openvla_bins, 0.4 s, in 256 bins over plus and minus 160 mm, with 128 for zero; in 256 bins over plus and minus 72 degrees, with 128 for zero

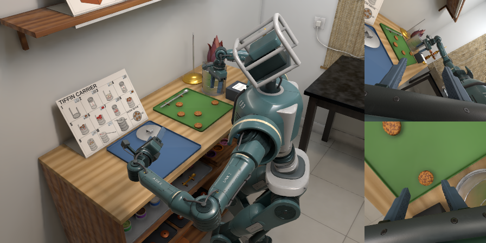R 188 -187 1915, -9 85 51, -47 -49 73, 60. L -101 54 1335, 28 -56 78, 66 -49 -58, 68. Base. Camera 1050, -3 -82 -57

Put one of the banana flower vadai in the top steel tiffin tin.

129 143 138 128 127 127 139 128 128 128 128 128 128 157 128 128 128
